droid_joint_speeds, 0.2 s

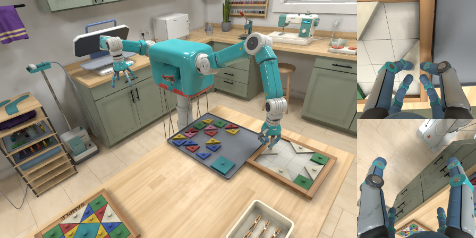R joints 106 35 -69 89 109 -98 -11, 417 -40 297, 0 0 -100, 0 100 0, 126, tips 0 -73 123, 72 0 123, 0 72 123, -72 0 123. L joints 15 124 -81 91 -35 41 -99, 126 726 63, -2 -1 -100, 68 -74 0, 22, tips 0 18 122, 18 0 122, 0 -18 123, -17 0 122. Torso joints 515. Base. Camera 922 1034 766, -53 -64 -56, -73 68 -10

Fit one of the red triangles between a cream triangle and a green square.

[0.00, 0.00, 0.00, 0.00, 0.00, 0.00, 0.00, 0.00, 0.000, 0.000, 0.000, 0.000, 0.000, 0.000, 0.000, 0.000, 0.000, 0.000, 0.000, 0.000, -0.18, 0.23, 0.51, 0.51, -0.36, -0.03, 0.99, 0.80, 0.000, 0.006, 0.003, 0.000, 0.000, 0.000, 0.000, 0.000, 0.000, -0.006, 0.000, 0.002, 0.000, 0.000, 0.000, 0.00]
